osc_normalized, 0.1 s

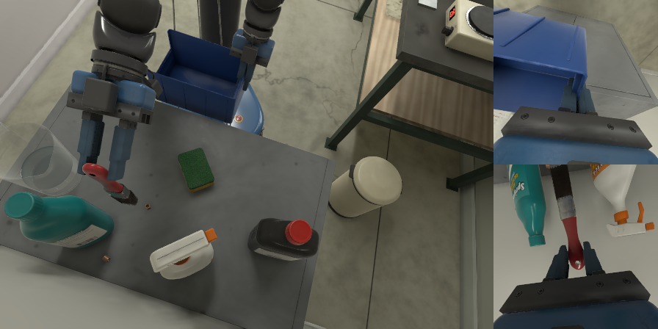R 754 -36 1183, 89 -5 -45, 7 100 2, 30. L 397 139 966, 38 -10 -92, 17 98 -3, 7. Camera 871 139 1564, -38 6 -92, -12 99 12

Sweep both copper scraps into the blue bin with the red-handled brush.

[-0.002, -0.002, -0.042, 0.000, 0.000, 0.000, 1.00, -0.002, -0.001, -0.040, 0.000, 0.000, 0.000, 0.99]
